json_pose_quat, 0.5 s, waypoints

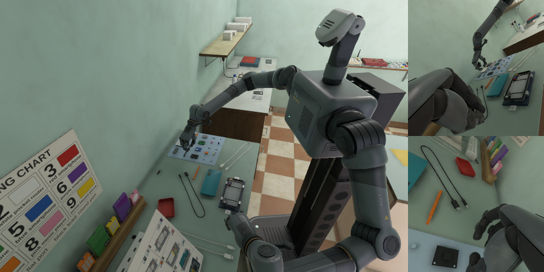R 582 -266 890, -1 -1 -100, 67 75 -1, 10, tips 18 28 108, 26 65 109, 6 44 75, -13 40 67. L 408 284 981, 8 -43 -90, -34 84 -43, 0, tips 16 -41 123, 24 -52 125, 6 -51 124, -13 -52 121. Base. Camera 530 687 1687, -3 -80 -60, -100 6 -3
{"right": {"position": [0.582, -0.266, 0.890], "rotation": [0.001, -0.356, -0.934, 0.005], "gripper": 0.010, "thumb": [0.018, 0.028, 0.108], "index": [0.026, 0.065, 0.109], "middle": [0.006, 0.044, 0.075], "ring": [-0.013, 0.040, 0.067]}, "left": {"position": [0.408, 0.284, 0.981], "rotation": [0.001, 0.176, -0.959, 0.223], "gripper": 0.000, "thumb": [0.016, -0.041, 0.123], "index": [0.024, -0.052, 0.125], "middle": [0.006, -0.051, 0.124], "ring": [-0.013, -0.052, 0.121]}, "base": [0.000, 0.000, 0.000]}

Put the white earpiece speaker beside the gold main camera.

{"right": {"position": [0.618, -0.339, 0.889], "rotation": [-0.002, -0.055, -0.999, 0.001], "index": [0.025, 0.064, 0.109]}, "left": {"thumb": [0.016, -0.044, 0.122], "index": [0.024, -0.050, 0.124], "middle": [0.006, -0.050, 0.124]}}
